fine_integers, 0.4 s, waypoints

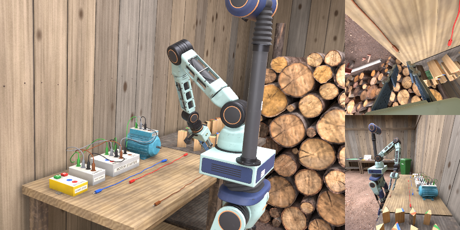R 287 -364 110, -15 -64 -75, 97 -25 2, 31. Base. Camera -438 1335 646, 49 -85 -19, -86 -51 6
28677,-36406,11036,20478,15742,-7609,3089,0,0,0

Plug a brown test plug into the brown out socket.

27239,-36673,8350,18652,17447,-7058,3089,9,10,1
